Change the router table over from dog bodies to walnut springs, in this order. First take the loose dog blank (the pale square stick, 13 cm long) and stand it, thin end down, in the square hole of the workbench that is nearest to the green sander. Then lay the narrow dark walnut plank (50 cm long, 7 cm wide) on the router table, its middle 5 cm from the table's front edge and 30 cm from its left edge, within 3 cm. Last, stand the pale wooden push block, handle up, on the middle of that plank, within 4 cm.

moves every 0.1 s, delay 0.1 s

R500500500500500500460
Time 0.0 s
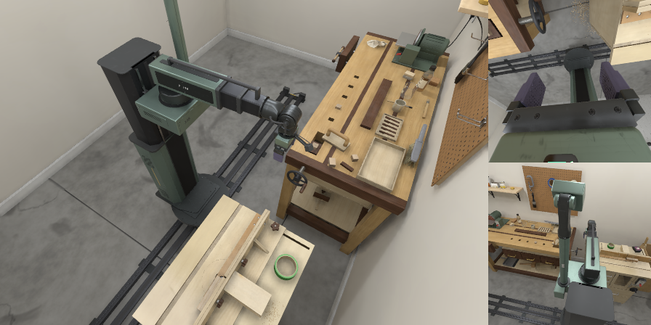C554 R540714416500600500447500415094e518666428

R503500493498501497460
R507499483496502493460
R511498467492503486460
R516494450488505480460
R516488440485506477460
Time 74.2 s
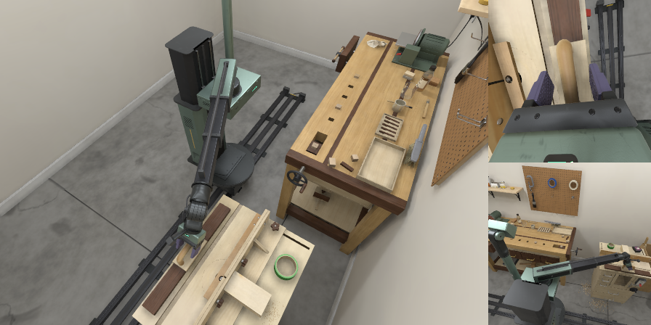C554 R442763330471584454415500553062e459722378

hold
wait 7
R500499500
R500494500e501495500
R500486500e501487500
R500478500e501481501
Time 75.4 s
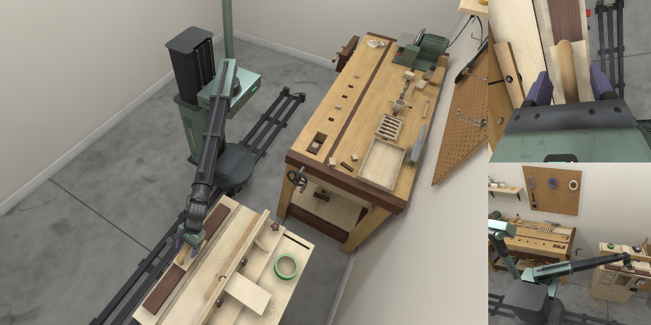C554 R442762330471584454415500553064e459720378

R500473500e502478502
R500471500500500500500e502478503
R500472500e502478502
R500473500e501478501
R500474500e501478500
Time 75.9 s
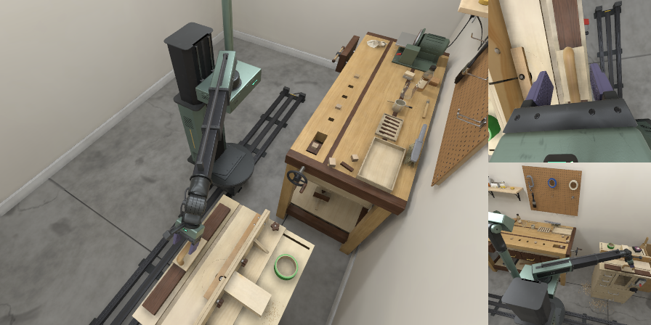C554 R442747330470583452415500553064e459707378

R500477500e500478499
R500485500e499483497
hold
hold
hold
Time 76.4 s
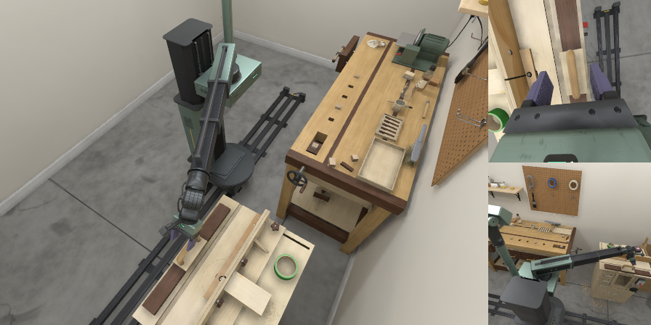C554 R442741330471584454415500553064e459700378

hold
hold
hold
hold
hold
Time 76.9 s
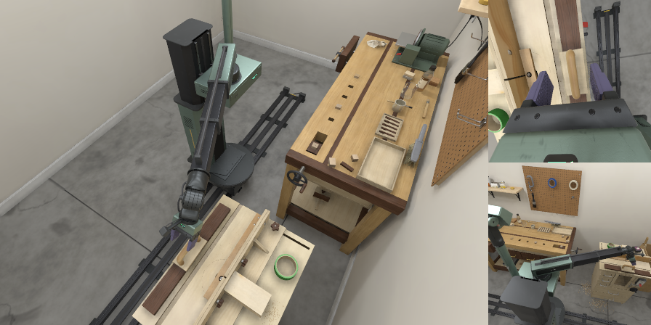C554 R442741330471584454415500553064e459700378

hold
hold
hold
hold
hold
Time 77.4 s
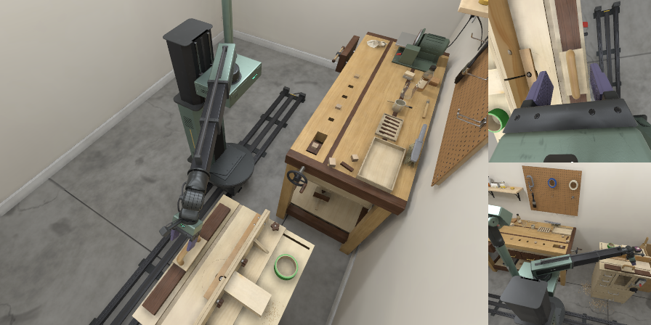C554 R442741330471584454415500553064e459700378

done
